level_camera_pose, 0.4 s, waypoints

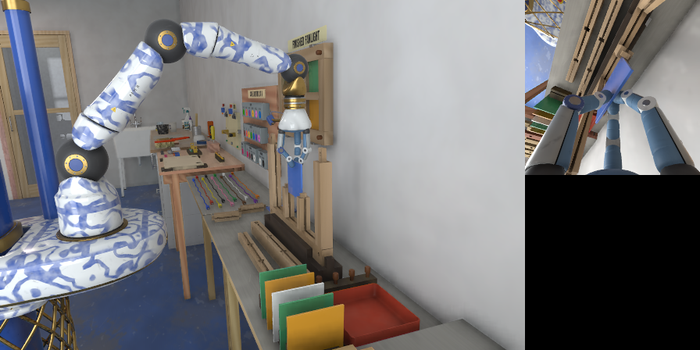R 84 194 981, -1 100 2, 96 0 27, 0, tips 0 -9 146, 5 4 145, -5 4 145. Base. Camera 1263, -1 22 97, 100 4 0
R521548495499600502596500527000t500500500i500500500m500500500 B500500500

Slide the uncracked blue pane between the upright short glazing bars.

R521564495500600501596500527038t500528479i468480468m532480467
